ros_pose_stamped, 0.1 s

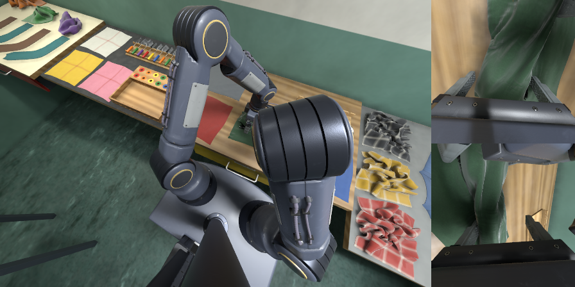R 450 -41 866, 67 4 -74, 74 4 67, 88. L 453 75 833, -1 1 -100, -100 -6 1, 110. Base. Head 30 66. Camera 23 30 1463, 35 20 -91, 50 -87 0
right_pose: {position: {x: 0.4505, y: -0.0406, z: 0.8662}, orientation: {x: 0.640, y: 0.679, z: 0.262, w: 0.247}}
right_gripper: {position: 0.0879}
left_pose: {position: {x: 0.4528, y: 0.0749, z: 0.8326}, orientation: {x: 0.727, y: -0.686, z: -0.005, w: 0.001}}
left_gripper: {position: 0.1098}
base: {forward: 0.0000, left: 0.0000, turn_left: 0.000}
head: {pan: 0.519, tilt: 1.154}

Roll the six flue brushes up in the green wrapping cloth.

right_pose: {position: {x: 0.4634, y: -0.0408, z: 0.8621}, orientation: {x: 0.658, y: 0.697, z: 0.209, w: 0.196}}
right_gripper: {position: 0.1049}
left_pose: {position: {x: 0.4527, y: 0.0748, z: 0.8300}, orientation: {x: 0.727, y: -0.687, z: -0.003, w: -0.002}}
left_gripper: {position: 0.1100}
